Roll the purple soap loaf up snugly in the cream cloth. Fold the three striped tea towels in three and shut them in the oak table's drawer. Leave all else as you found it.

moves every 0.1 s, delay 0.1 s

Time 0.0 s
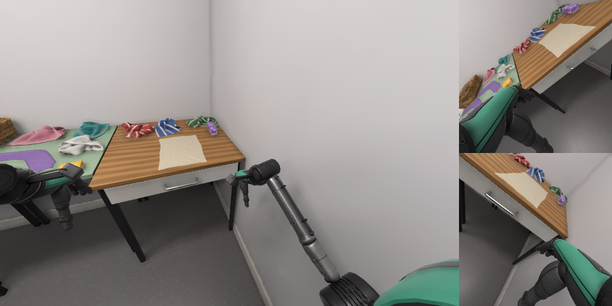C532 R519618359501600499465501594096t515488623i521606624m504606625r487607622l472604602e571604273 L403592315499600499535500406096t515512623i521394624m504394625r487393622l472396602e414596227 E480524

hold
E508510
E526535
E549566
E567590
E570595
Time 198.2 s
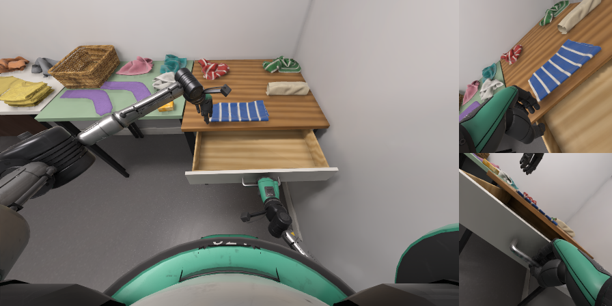C555 R535660315498591542495458591000t516547622i522554625m505548623r487553621l473563609e579596205 L477612370500600491494491401028t515475624i521431625m504432625r487431621l472429609e417562288 E500552

hold
R499497492
R499497488
R499498486
R499498487
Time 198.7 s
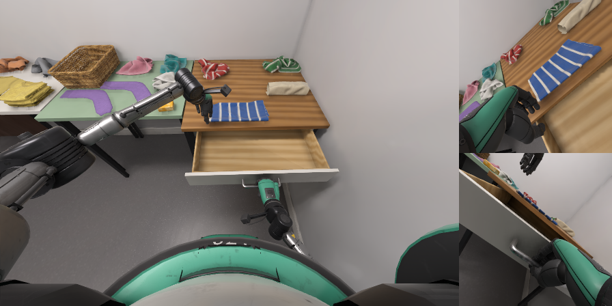C555 R535660313498591542495458591000t516547622i522554625m505548623r487553621l473563609e579595203 L477612370500600491494491401028t515475624i521431625m504432625r487431621l472429609e417562287 E500552

R499498490
hold
hold
hold
R499498492t505527485
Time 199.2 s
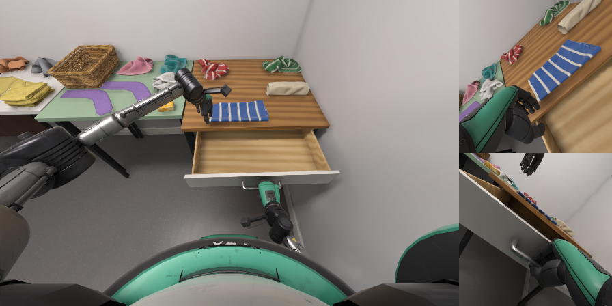C555 R535660311498591542495458591000t516547622i522554625m505548623r487553621l473563609e579594201 L477612370500600491494491401028t515475624i521431625m504432625r487431621l472429609e417562288 E500552

R499498488
R499498486
R499498486r502493496
hold
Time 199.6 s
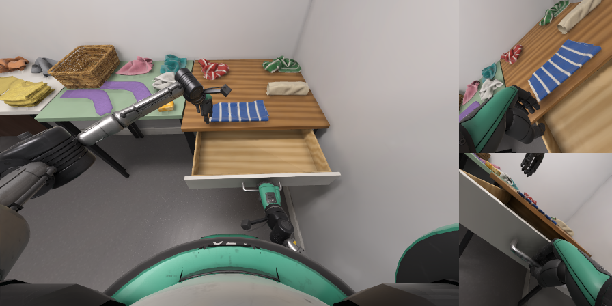C555 R535660309498591542495458591000t516547622i522554625m505548623r487553621l473563609e579593199 L477612370500600491494491401028t515475624i521431625m504432625r487431621l472429609e417562287 E500552

R499498493
Rr501494497
hold
R499498495500501500500
R499498492i497476488
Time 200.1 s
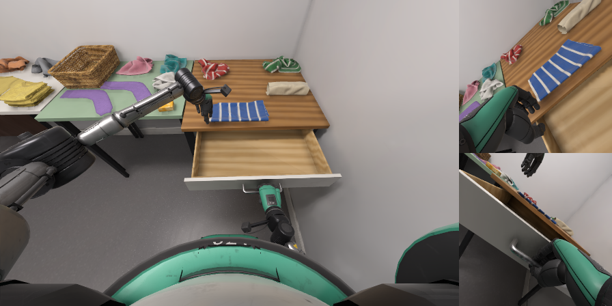C555 R535660307498591542495458591000t516547622i522554625m505548623r488553621l473563609e579593198 L477612370500600491494491401028t515475624i521431625m504432625r487431621l472429609e417562287 E500552

R499498489
R499498486
R499498486
hold
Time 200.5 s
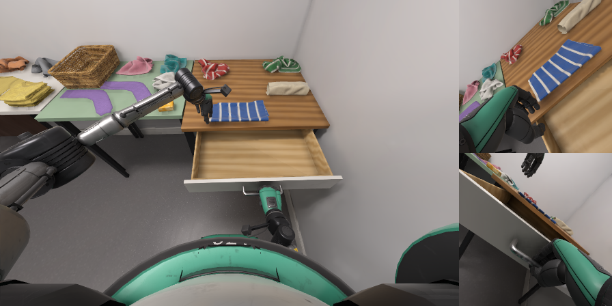C555 R535660305498591542495458591000t516547622i521554625m505548623r488553621l473563609e578592196 L477612370500600491494491401028t515475624i521431625m504432625r487431621l472429609e417562287 E500552

hold
hold
R499498492
R499498488
R499498486t505526486
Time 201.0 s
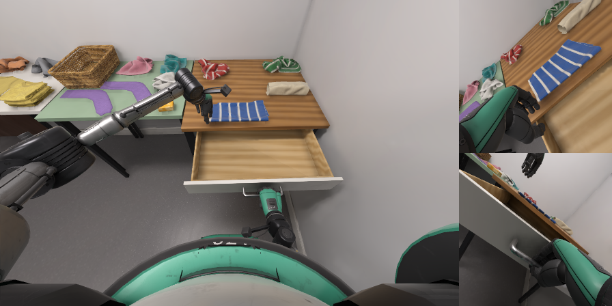C555 R535660303498591542495458591000t516547622i521554625m505548623r488553621l473563609e578591195 L477612370500600491494491401028t515475624i521431625m504432625r487431621l472429609e417562287 E500552

R499498487
R499498490
R499498493
Rr500494497
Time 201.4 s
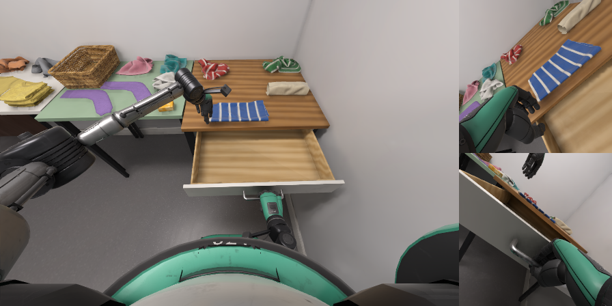C555 R536660300498591542495458591000t516546622i521554625m505548623r488553621l473563609e578590192 L477612370500600491494491401028t515475624i521431625m504432625r487431621l472429609e417562288 E500552

hold
Rt504520490i498481491m500494497r500496498
Rt501507497i499493498m500498499r501499499l500499500
Rt500499500i500501500m500501500r501500500l500501500
Rt500499500i500501500m500501500r501501500l500502500
Rt500498500i500501499m500502499r500501500l500502500
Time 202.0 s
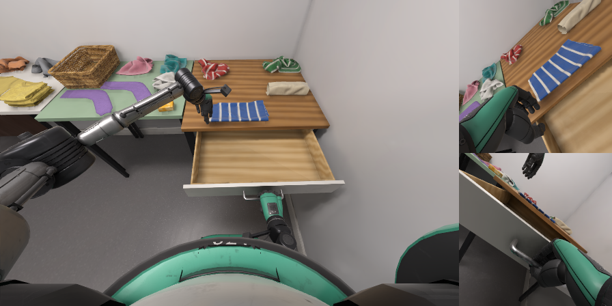C555 R536660300498591542495458591000t516545622i522556626m504550624r488555622l472564609e578589192 L477612370500600491494491401028t515475624i521431625m504432625r487431621l472429609e417562288 E500552

Rt500497500i500500499m500502499r500501499l500502500
Rt500493501i500504500m500507500r500505499l500505500
Rt499485502i500510500m500515501r500508499l500510500
Rt499485502i499514499m501517500r500514499l500512500
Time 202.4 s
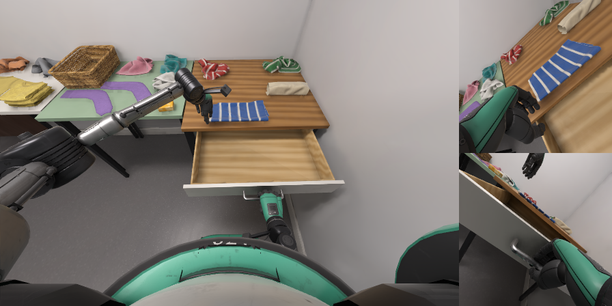C555 R535660299498591542496458591002t516541623i522560626m504556624r488560621l472568609e578589192 L477611370500600491494491401028t515475624i521431625m504432625r487431621l472429609e417562288 E500552

Rt499488501i499508499m500513500l500507500
Rt500493501i500502500m500504501r500507500l500501500
Rr500500501l500497500
Rt500498500r500497501l500495500
